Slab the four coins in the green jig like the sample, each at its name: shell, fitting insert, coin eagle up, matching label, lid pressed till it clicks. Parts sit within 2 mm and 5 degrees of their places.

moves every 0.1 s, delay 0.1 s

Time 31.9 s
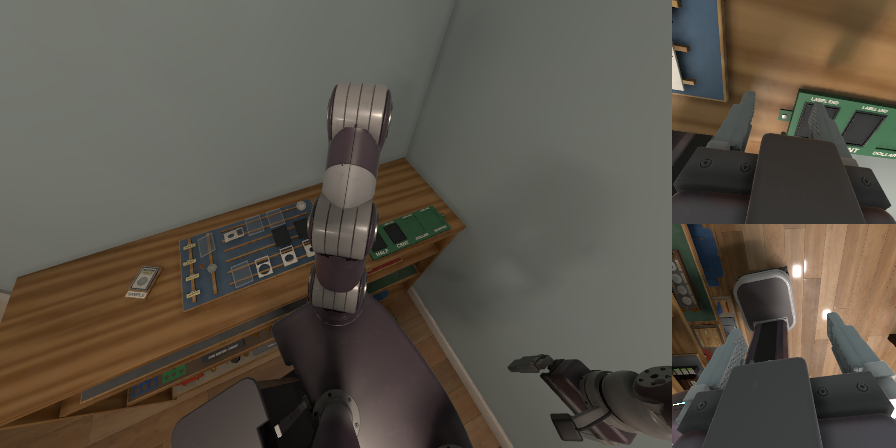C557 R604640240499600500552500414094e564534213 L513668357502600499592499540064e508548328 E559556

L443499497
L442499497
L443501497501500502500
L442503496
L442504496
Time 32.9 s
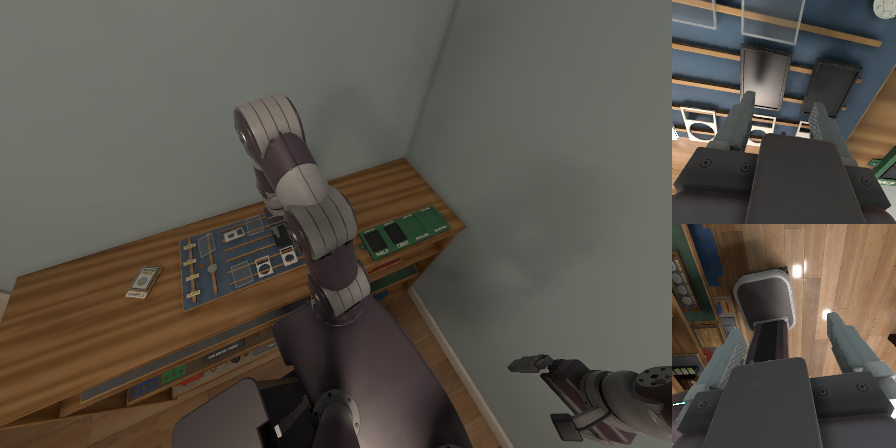C557 R604640240500600500552500414094e565534213 L458673354501600500592499540064e476555328 E559556

L490508499
L497504499
hold
hold
hold
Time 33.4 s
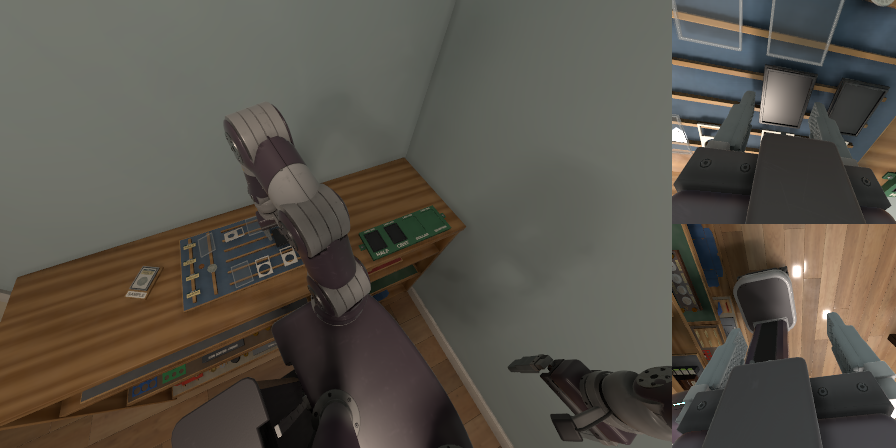C557 R604640240500600500552500414094e565534213 L454676354500600500592500540064e473557329 E559556

hold
hold
L502499500
hold
hold
hold
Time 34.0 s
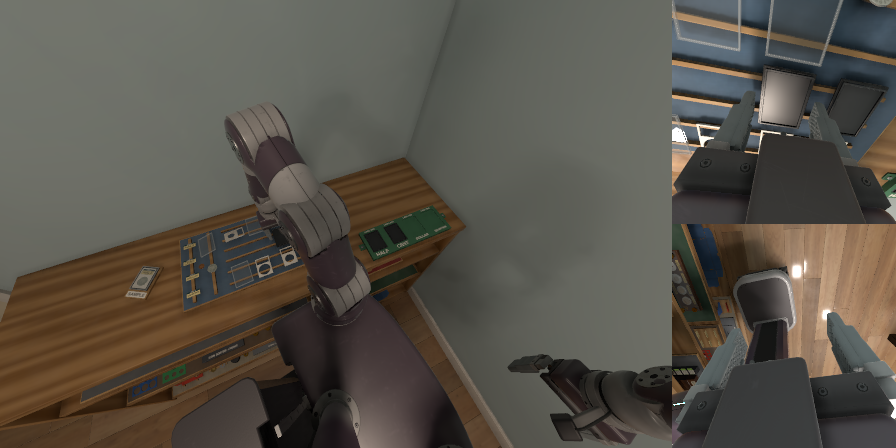C557 R604640240500600500552500414094e565534213 L454676354500600500592500540064e473557329 E559556

L501503499
L501506498
L501506499
L501504499
L501503499
hold
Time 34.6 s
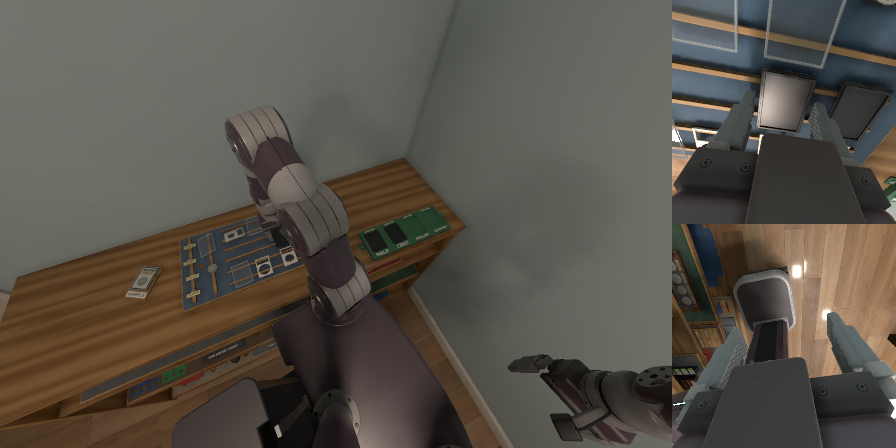C557 R604640240500600500552500414094e565534213 L454679354500600500592500540064e472559330 E559556

L500500499500500501500
hold
hold
hold
L501499499500500500486
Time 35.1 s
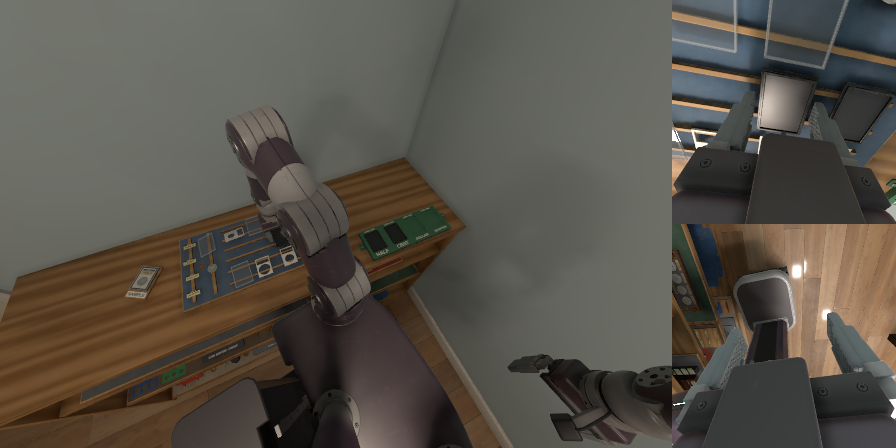C557 R604640240500600500552500414094e565534213 L454679354500600500592501540064e473559330 E559556

hold
hold
hold
L500499500500500500497
hold
hold
